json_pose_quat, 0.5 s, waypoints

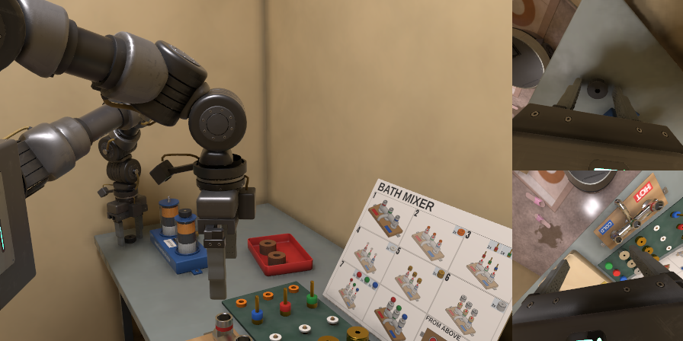R 525 -50 296, 0 0 -100, 0 100 0, 110. L 138 708 15, 0 0 -100, 56 83 0, 56. Base. Camera 623 -707 623, -7 96 -27, 100 7 -2
{"right": {"position": [0.525, -0.050, 0.296], "rotation": [0.000, 0.000, 1.000, 0.000], "gripper": 0.110}, "left": {"position": [0.138, 0.708, 0.015], "rotation": [0.003, 0.292, 0.956, 0.000], "gripper": 0.056}, "base": [0.000, 0.000, 0.000]}

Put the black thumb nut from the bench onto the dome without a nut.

{"left": {"gripper": 0.027}}
